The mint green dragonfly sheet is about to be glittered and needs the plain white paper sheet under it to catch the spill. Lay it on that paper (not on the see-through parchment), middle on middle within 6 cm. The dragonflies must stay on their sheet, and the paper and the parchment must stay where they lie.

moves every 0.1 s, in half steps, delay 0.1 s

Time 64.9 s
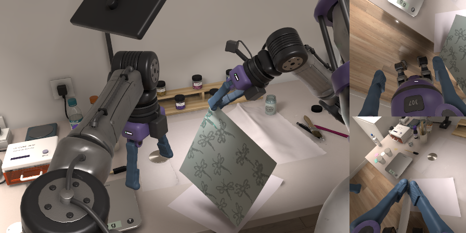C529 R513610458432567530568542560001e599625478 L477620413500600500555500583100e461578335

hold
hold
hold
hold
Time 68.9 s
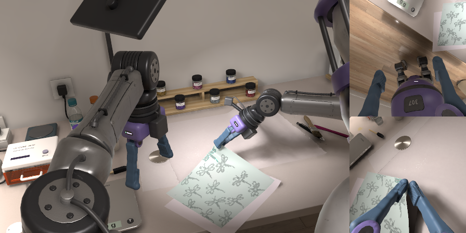C529 R518678514432572514559543568001e627635469 L477620413500600500555500583100e461578335

R496540515499496496500
R498526510
hold
hold
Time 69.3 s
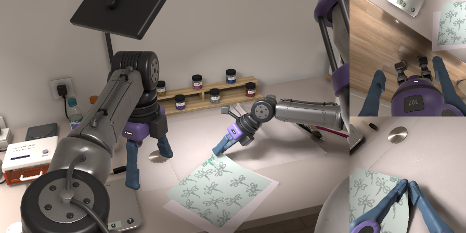C529 R518684516433573512559542569001e624639468 L477620413500600500555500583100e461578335

R500500500
hold
R500500500498500500500
R500500500
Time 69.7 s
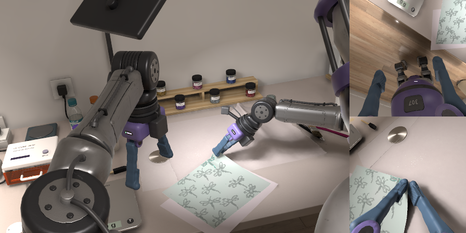C529 R518684516433573512559543569001e624639468 L477620413500600500555500583100e461578335

hold
R500500500500500500540
R500500500500500500540
R500500500500500500540
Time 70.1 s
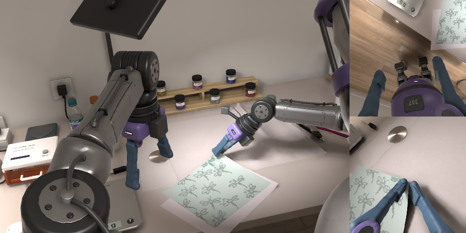C529 R518685516433573512559543569025e624640468 L477620413500600500555500583100e461578335

hold
hold
hold
R502496502500500500515
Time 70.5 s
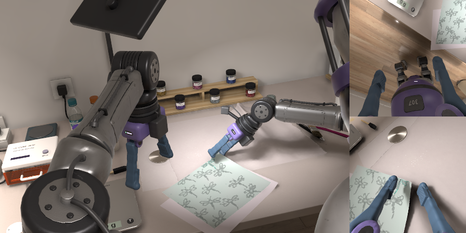C529 R518685516433573512559543569045e624640468 L477620413500600500555500583100e461578335

R503488505
R507474509
R512456516
R519438523
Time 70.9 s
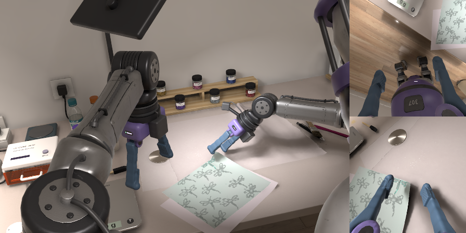C529 R519679518433573512559543568060e625637469 L477621413500600500555500583100e461578335

R524422528
R524420528
R520430526
R515446519
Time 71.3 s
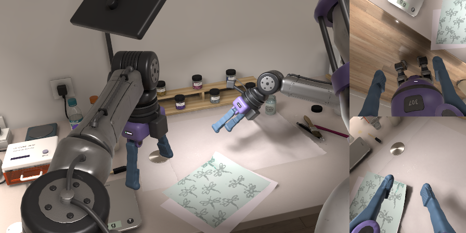C529 R524662524433573512559543568060e626630471 L477620413500600500555500583100e461578335

R508464511
R505480507
hold
hold
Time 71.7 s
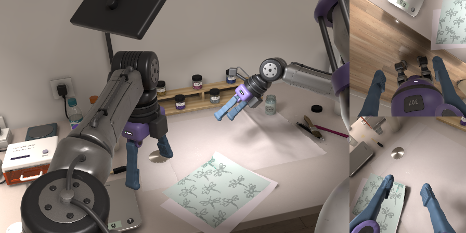C529 R526657526433573512559543569060e626628471 L477620413500600500555500583100e461578335

hold
hold
hold
hold
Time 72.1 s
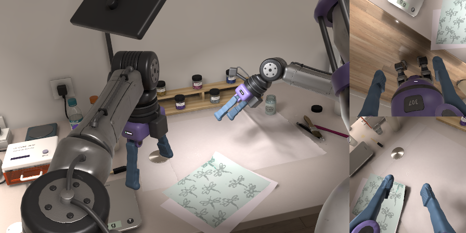C529 R526657526433573512559543569060e626628471 L477620413500600500555500583100e461578335

hold
hold
hold
hold
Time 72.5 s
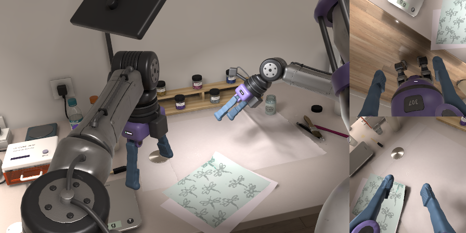C529 R526657526433573512559543569060e626628471 L477620413500600500555500583100e461578335

done
